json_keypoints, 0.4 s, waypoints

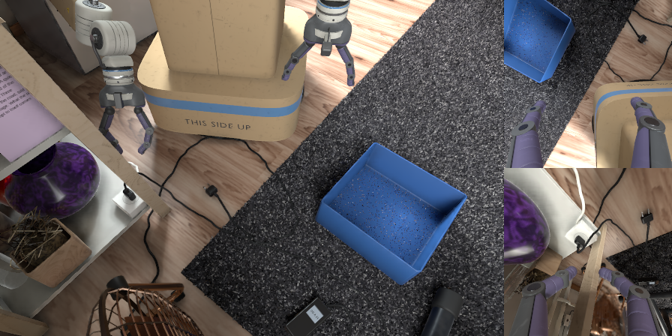R 494 -137 232, 51 5 -86, -27 96 -10, 33, tips 0 -25 146, 0 24 147. L 304 274 325, 0 0 -100, 0 -100 0, 126, tips 0 75 146, 0 -74 147. Camera 902 217 792, -57 -10 -82, -15 99 -1
{"right": {"points": [431.9, -143.6, 334.6, 500.6, -162.7, 234.5, 486.4, -112.2, 229.1], "thumb": [0.0, -24.9, 145.9], "index": [0.0, 24.4, 146.5]}, "left": {"points": [304.0, 274.7, 445.2, 303.7, 201.3, 325.4, 303.8, 347.4, 325.0], "thumb": [0.0, 74.6, 146.0], "index": [0.0, -74.0, 146.6]}}

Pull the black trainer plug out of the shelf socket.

{"right": {"points": [458.8, -177.6, 321.7, 522.4, -193.6, 217.8, 513.2, -141.4, 217.7], "thumb": [0.0, -24.6, 146.1], "index": [0.0, 24.7, 146.6]}, "left": {"points": [304.0, 274.6, 445.0, 303.8, 201.4, 325.1, 303.9, 347.5, 324.9]}}
